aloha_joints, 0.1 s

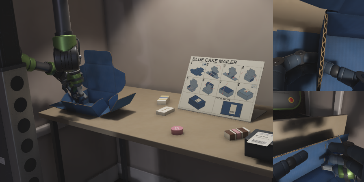R joints -48 -19 110 -11 -90 -42, 281 28 913, 11 54 -84, -9 84 53, 34, tips 0 -26 129, 12 25 130, -12 25 130. L joints 1 -7 76 48 -59 59, 465 156 799, 38 1 -93, 0 -100 -1, 0, tips 0 7 126, 12 -7 129, -12 -7 131. Torso joints 798. Base. Camera -941 -1448 1423, 74 62 -26, 62 -78 -7
[0.015, -0.115, 1.323, 0.846, -1.031, 1.023, 0.00, 0.000, 0.007, 0.126, 0.012, -0.007, 0.129, -0.012, -0.007, 0.131, -0.840, -0.338, 1.912, -0.199, -1.574, -0.738, 0.27, 0.000, -0.026, 0.129, 0.012, 0.025, 0.130, -0.012, 0.025, 0.130, 0.798, 0.000, 0.000, 0.000]

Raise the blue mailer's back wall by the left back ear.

[0.017, -0.108, 1.293, 0.858, -1.030, 1.009, 0.00, 0.000, -0.008, 0.115, 0.012, 0.007, 0.122, -0.012, 0.008, 0.121, -1.002, -0.373, 1.822, -0.194, -1.525, -0.608, 0.28, 0.000, -0.027, 0.129, 0.012, 0.025, 0.130, -0.012, 0.024, 0.130, 0.797, 0.000, 0.000, 0.000]
